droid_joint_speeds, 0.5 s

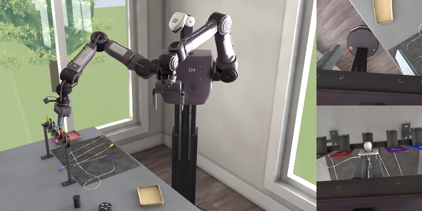R joints 27 123 -60 101 -47 14 136, 284 -658 244, 14 -16 -98, -75 -66 0, 7. L joints 159 -10 -138 93 -16 65 -152, 439 -67 445, 0 0 -100, 0 -100 0, 110. Torso joints 869. Camera 1940 54 1049, -92 -10 -37, -11 99 0

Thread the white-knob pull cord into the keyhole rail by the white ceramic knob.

[0.00, 0.00, 0.00, -0.01, 0.00, 0.01, -0.01, 0.83, 0.00, 0.00, 0.00, 0.00, 0.00, 0.00, 0.00, 0.00, 0.000]
